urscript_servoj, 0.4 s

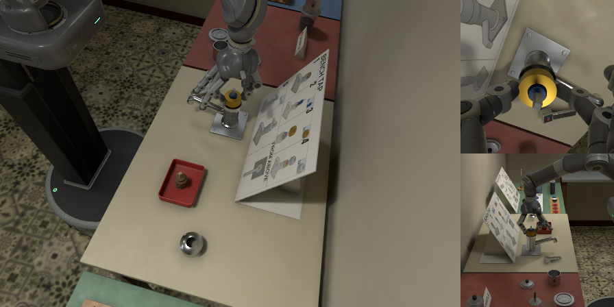R joints -50 57 -65 104 40 72 98, 602 36 136, 0 0 -100, -92 -39 0, 44, tips 0 -35 175, 30 95 176, 0 33 178, -30 108 170. Torso joints 855. Camera 695 -588 786, -7 54 -84, 97 24 8
servoj([-0.8640, 1.0031, -1.1274, 1.8131, 0.7055, 1.2588, 1.7043])
rq_move(181)
set_thumb([0.000, -0.035, 0.175])
set_index([0.030, 0.095, 0.176])
set_middle([0.000, 0.033, 0.178])
set_ring([-0.030, 0.108, 0.170])
set_torso([0.855])

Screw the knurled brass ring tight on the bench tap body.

servoj([-0.8597, 0.9932, -1.1190, 1.8126, 0.6959, 1.2509, 1.6734])
rq_move(175)
set_thumb([0.000, -0.037, 0.176])
set_middle([0.000, 0.035, 0.178])
